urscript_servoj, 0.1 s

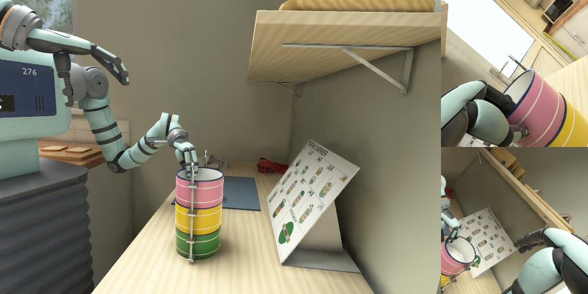R joints 66 56 -38 136 81 -75 65, 382 -27 1267, 27 33 -91, 58 70 42, 81, tips 13 -10 103, 20 89 104, 5 90 105. L joints 2 17 8 128 67 -84 6, 425 230 1050, 37 -19 -91, -79 45 -41, 1, tips 12 -31 104, 20 -44 105, 5 -45 106. Torso joints 376. Base. Camera 768 -348 1259, -39 90 -19, 91 41 4
servoj([1.1574, 0.9723, -0.6719, 2.3711, 1.4074, -1.3109, 1.1431]) # right
rq_move(0) # right
set_thumb([0.013, -0.010, 0.103]) # right
set_index([0.020, 0.089, 0.104]) # right
set_middle([0.005, 0.090, 0.105]) # right
servoj([0.0345, 0.3009, 0.1407, 2.2397, 1.1678, -1.4694, 0.0962]) # left
rq_move(252) # left
set_thumb([0.012, -0.031, 0.104]) # left
set_index([0.020, -0.044, 0.105]) # left
set_middle([0.005, -0.045, 0.106]) # left
set_torso([0.376])
set_base([0.000, 0.000, 0.0000])

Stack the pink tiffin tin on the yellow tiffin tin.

servoj([0.0333, 0.2998, 0.1411, 2.2394, 1.1674, -1.4668, 0.0936]) # left
rq_move(223) # left
set_thumb([0.012, -0.024, 0.104]) # left
set_index([0.020, -0.051, 0.105]) # left
set_middle([0.004, -0.052, 0.106]) # left
set_base([0.000, 0.000, -0.0002])
